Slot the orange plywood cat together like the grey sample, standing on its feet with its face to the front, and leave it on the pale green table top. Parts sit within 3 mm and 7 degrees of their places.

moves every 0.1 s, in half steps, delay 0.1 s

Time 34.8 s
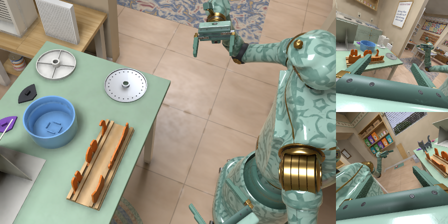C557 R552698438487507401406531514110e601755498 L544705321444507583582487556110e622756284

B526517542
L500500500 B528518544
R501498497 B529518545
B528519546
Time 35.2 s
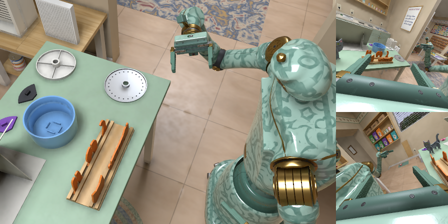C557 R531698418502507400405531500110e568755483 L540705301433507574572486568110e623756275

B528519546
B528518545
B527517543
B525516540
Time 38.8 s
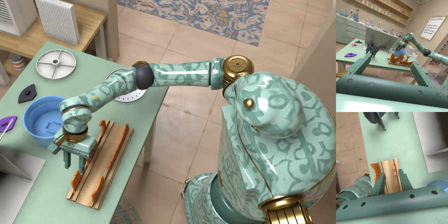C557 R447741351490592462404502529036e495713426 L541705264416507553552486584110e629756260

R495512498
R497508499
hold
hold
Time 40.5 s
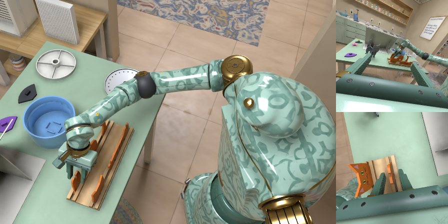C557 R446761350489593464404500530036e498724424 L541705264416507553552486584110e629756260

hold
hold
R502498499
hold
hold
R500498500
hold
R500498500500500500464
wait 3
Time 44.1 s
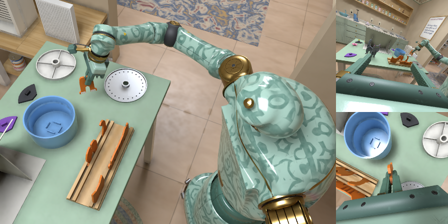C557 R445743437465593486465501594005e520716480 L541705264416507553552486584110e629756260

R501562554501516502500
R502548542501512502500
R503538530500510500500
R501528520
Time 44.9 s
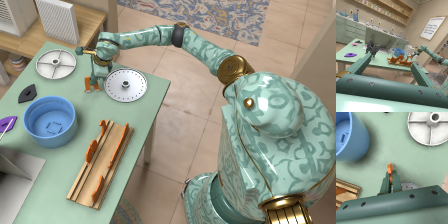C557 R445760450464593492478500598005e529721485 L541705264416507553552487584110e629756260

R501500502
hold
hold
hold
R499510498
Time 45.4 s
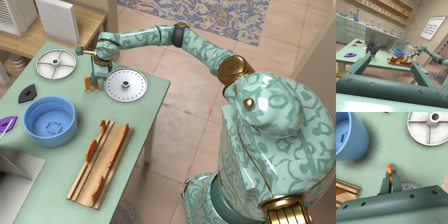C557 R445760450464593492478500597005e529721485 L541705264416507553552486584110e629756260

R499520498
R500518500
R500508500
hold
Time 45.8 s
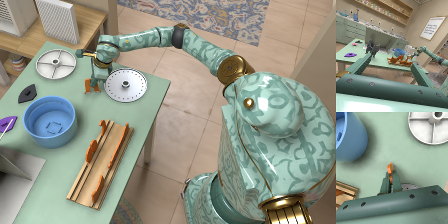C557 R445763450464593492478500597005e529723485 L541705264416507553552486584110e629756260

hold
hold
R501500502
R501502502
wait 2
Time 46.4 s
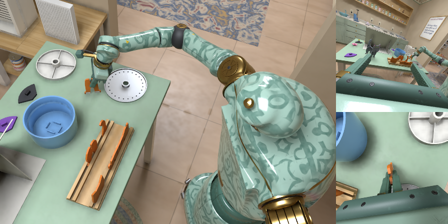C557 R445764450464593491478500597005e530723485 L541705264416507553552486584110e629756260

hold
R500498500
hold
hold
R502498499500500500530
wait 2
R500498500
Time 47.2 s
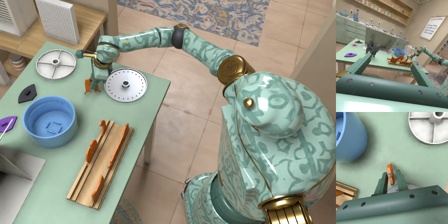C557 R445764450464593492478500597035e530723485 L541705264416507553552486584110e629756260

hold
hold
R500470500
R502440499
R502422495500498500500
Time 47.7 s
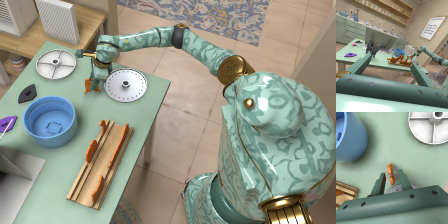C557 R445759450464593492478500598035e529720485 L541705264416507553552486584110e629756260

R502422483500492500500
R505440459500482500500
R508462434500474500500
R510480417502468499500
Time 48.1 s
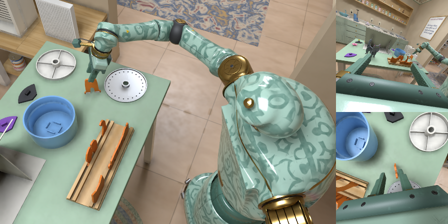C557 R445746446464593489471500596035e526716484 L541705264416507553552487584110e629756260

R512490412501464497500e467510468
R513496409499462498500
R513496409500462500500
R513496409500462500500
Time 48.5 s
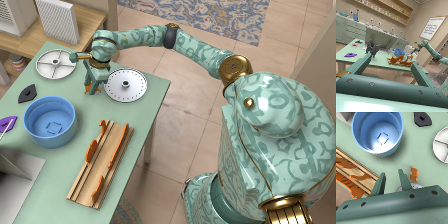C557 R448743424470593480445500583035e517718476 L541705264416507553552487584110e629756260

R515496408499462498500
R514496411499462498500
R514496411500462500500
R515498410500462500500
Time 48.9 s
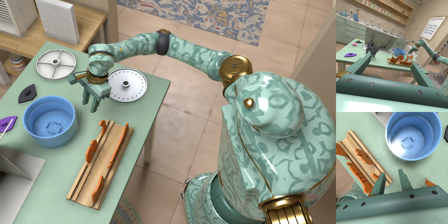C557 R451743405477594473423500564035e510717466 L541705264416507553552486584110e629756260

R514498411500464500500
R512502416500464500500
R513506423500466500500
R509512441500476500500
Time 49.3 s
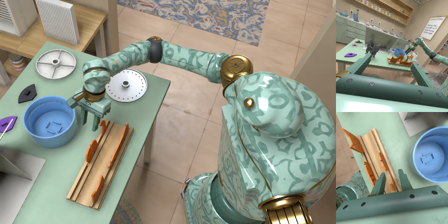C557 R454743386486594469408500540035e503717455 L541705264416507553552486584110e629756260

R506516460500484500500e491514471
R505518479500490500500
R503516489
R502512495500498500500
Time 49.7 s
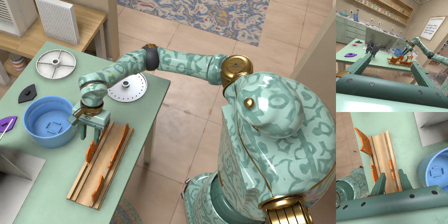C557 R455746378490594467405500530035e502719451 L541705264416507553552486584110e629756260

R501506497
hold
hold
R501518502
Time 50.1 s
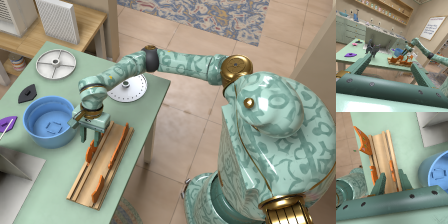C557 R455748378490594467404500529035e502719450 L541705264416507553552486584110e629756260

R501538502
R501548502
R501546502
R503538501
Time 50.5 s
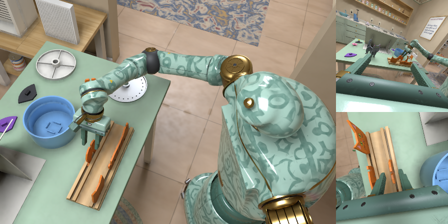C557 R455756378490594467404500529035e503724451 L541705264416507553552486584110e629756260

R500526500
R500514500
R502508499
hold
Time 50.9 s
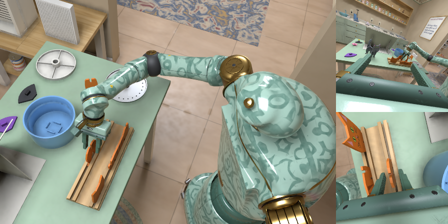C557 R455761378490594467404500529035e504726451 L541705264416507553552486584110e629756260

hold
hold
R501498502500500500465
hold
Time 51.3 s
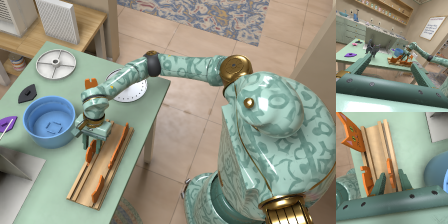C557 R455762378490594467404500529033e504727451 L541705264416507553552486584110e629756260

hold
R500500500
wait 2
R500484500
R500466500
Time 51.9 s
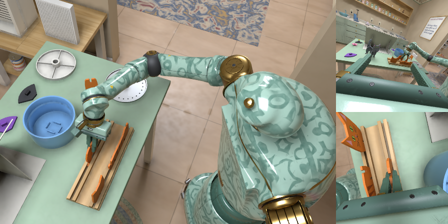C557 R455761378490594467404500529005e504726451 L541705264416507553552486584110e629756260

R502446504
R500428509500504500500
R499412519500512500500e491460509
R497404529500518500500
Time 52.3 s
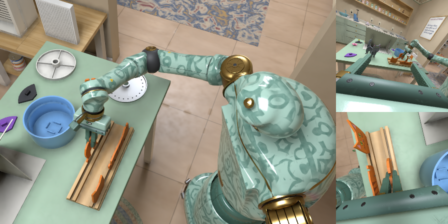C557 R455748379489594468405500531005e502718452 L541705264416507553552486584110e629756260

R498414535500520500500
R497430540500524500500
R496456548499530498500
R493478556500534500500
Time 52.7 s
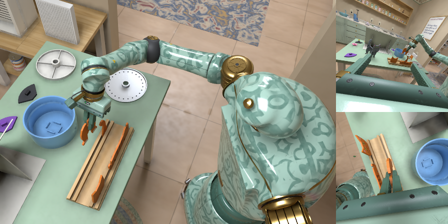C557 R454732387483594470412500547005e503710457 L541705264416507553552487584110e629756260

R494496560500536500500
R494504560500536500500
R494508560500536500500
R495508562500536500500
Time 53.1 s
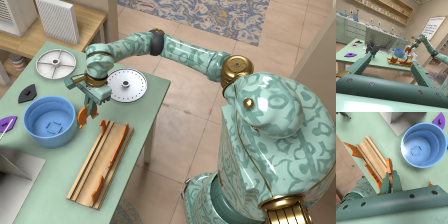C557 R453731400476594475428500569005e507711465 L541705264416507553552486584110e629756260

R495508562502536499500
R496508561502536499500e521508527
R496506561501536502500e523510526
R496508561501536502500
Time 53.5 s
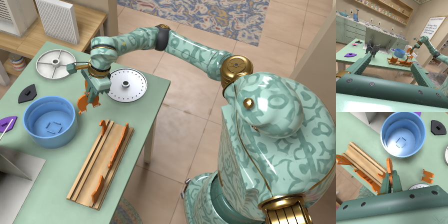C557 R451733412471594481446500584005e511712470 L541705264416507553552486584110e629756260

R494510557500534500500
R496516552500530500500e523494526
R498540542500524500500e525504525
R499564532500518500500
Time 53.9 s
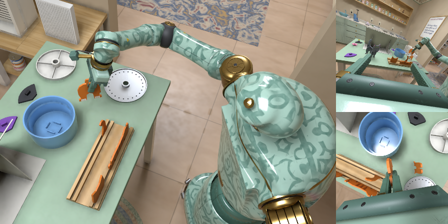C557 R450736425466594490471500596005e518713478 L541705264416507553552486584110e629756260

R500578518500510500500
R501576506
R500564500
R502550499
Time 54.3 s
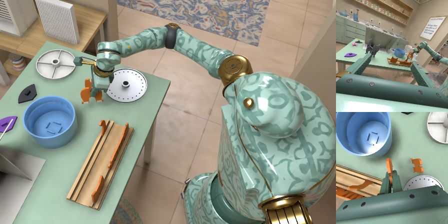C557 R450753429466594492478500597005e521720479 L541705264416507553552486584110e629756260

R502536499
R502524499
R500512500
R501508502
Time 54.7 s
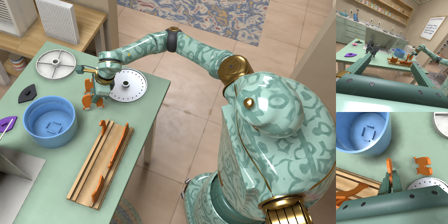C557 R450760428466594492478500597005e522723479 L541705264416507553552487584110e629756260

hold
hold
hold
hold
hold
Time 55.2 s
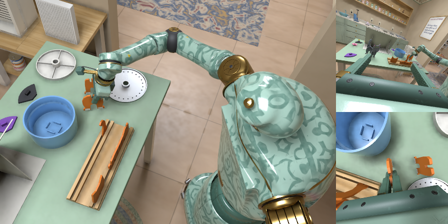C557 R450761429466594492477500597005e523723479 L541705264416507553552486584110e629756260

R502508499
R503516501502502499500
R503514501
R500506500499500498500
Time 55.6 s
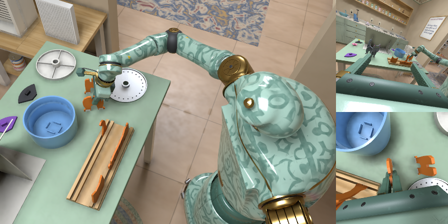C557 R450763429466594493478500598005e523724479 L541705264416507553552486584110e629756260

hold
R501500502500500500500
hold
hold
R500498500500500500530
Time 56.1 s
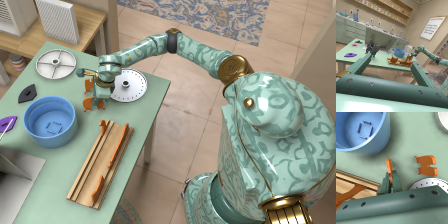C557 R450763429467594492478500598005e523724479 L541705264416507553552486584110e629756260

hold
hold
hold
hold
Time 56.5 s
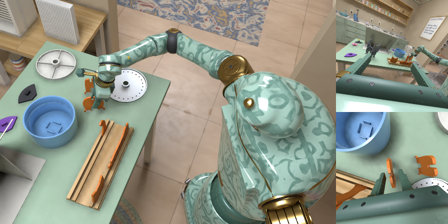C557 R450763429467594492478500598035e523724479 L541705264416507553552486584110e629756260

hold
R502472499
R502442499
R503422494500496500500
R509418486500492500500
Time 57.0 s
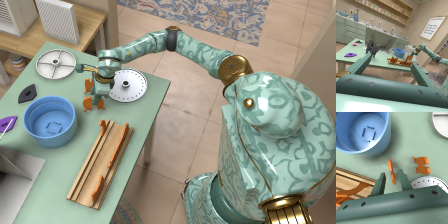C557 R450753428467594492477500597035e521719479 L541705264416507553552487584110e629756260

R517438473500482500500
R524466460501472497500
R530486450501466497500
R533494446500464500500
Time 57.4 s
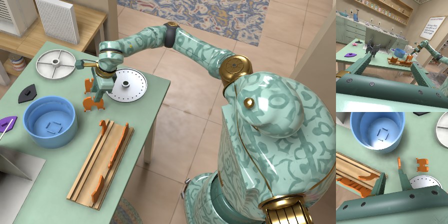C557 R455744420470594487459500591035e518715478 L541705264416507553552486584110e629756260

R534498445500462500500
R533498444501462497500
R535498443501462497500
R536498444499464498500
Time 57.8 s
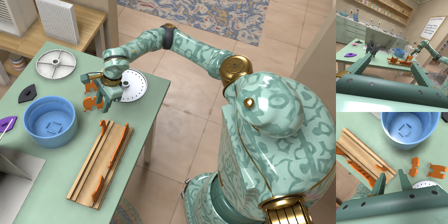C557 R462744410474595480438499579035e517716476 L541705264416507553552486584110e629756260

R536500444499464498500
R534500445500462500500
R534506445500462500500e482512475
R535516447502464499500e484518474
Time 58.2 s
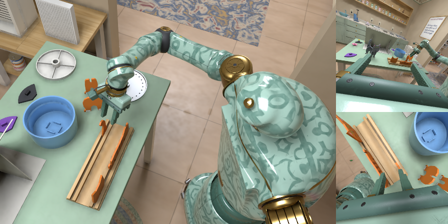C557 R469744398481595474419499558035e513716472 L541705264416507553552486584110e629756260

R534528450502466499500
R530536454500468500500
R522536465499476498500
R517530477500482500500
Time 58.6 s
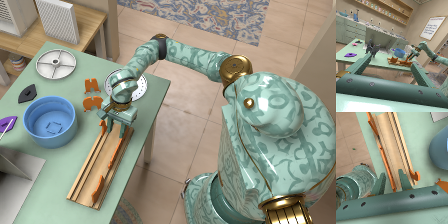C557 R476751387488595471407499536035e510720466 L541705264416507553552487584110e629756260

R510522485500490500500
R507516492500494500500
R503512496
R502508499
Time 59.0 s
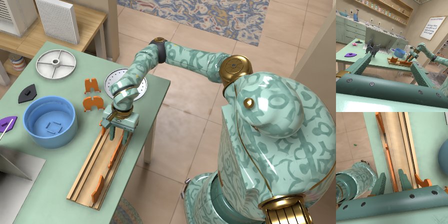C557 R478755384490595471404499529035e510723465 L541705264416507553552486584110e629756260

R500504500500500500500
hold
hold
R501516502
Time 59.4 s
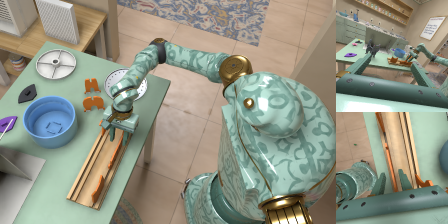C557 R478756384491595471404500529035e510723464 L541705264416507553552486584110e629756260

R501536502
R501546502
R501544502
R503536501
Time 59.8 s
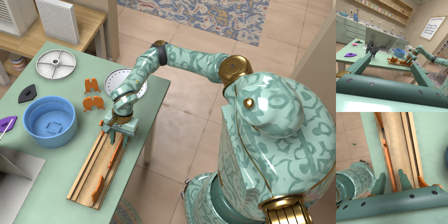C557 R478765384491595471404500529035e512728465 L541705264416507553552486584110e629756260

R503524501
R500514500
R500506500
R500502500
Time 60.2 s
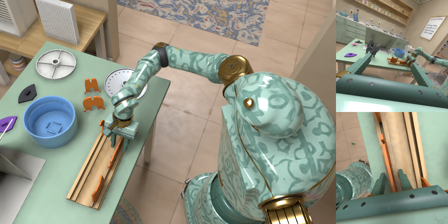C557 R478769384491595471404500530035e513729465 L541705264416507553552486584110e629756260

hold
hold
R503500501500498500465
hold
R500498500500500500500
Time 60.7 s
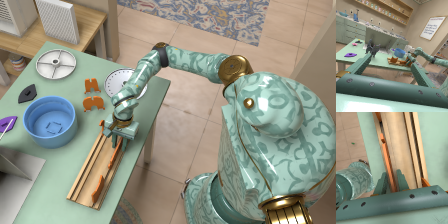C557 R478769384491595471404500529005e513729465 L541705264416507553552486584110e629756260

hold
hold
hold
R501484502
R501468502
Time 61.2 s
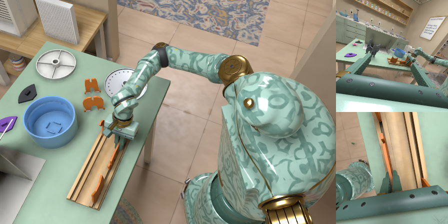C557 R478769384491595471404500529005e513729465 L541705264416507553552486584110e629756260

R498450505500498500500
R491436514500496500500
R480430535500492500500
R470430554500486500500
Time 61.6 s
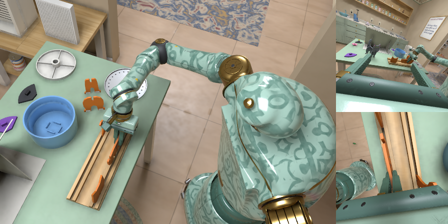C557 R477757387491595471404499527005e511722467 L541705264416507553552486584110e629756260

R465428566500482500500
R463430570500480500500
R459438572500480500500
R456450575500480500500
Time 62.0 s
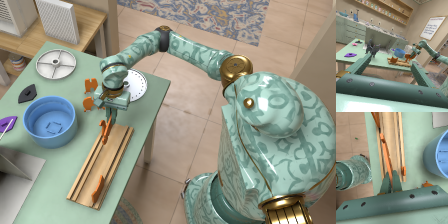C557 R470744399495595470401499515005e513713472 L541705264416507553552486584110e629756260

R453470582501478502500
R451488590501476502500
R450502593503476501500
R451508590503476501500
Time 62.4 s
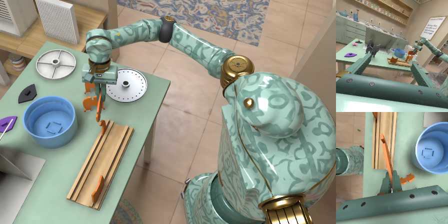C557 R459737417500595469400499498005e515706476 L541705264416507553552486584110e629756260

R454514584501478502500
R460516574501480502500
R471520552503486501500
R482522530503492501500
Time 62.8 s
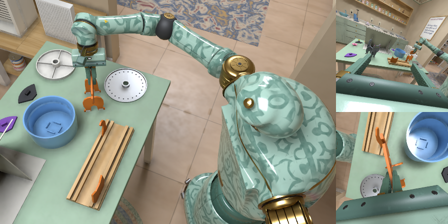C557 R449740437505595469402499481005e513702474 L541705264416507553552487584110e629756260

R492520515
R498518508501498502500
R499512503
R500506500
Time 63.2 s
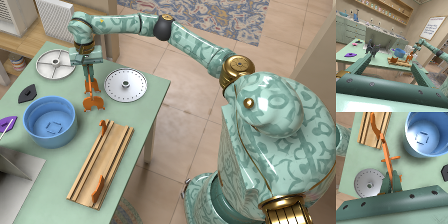C557 R447744440505595471403498478005e513703474 L541705264416507553552487584110e629756260

R500502500
hold
hold
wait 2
R503508501499500498500
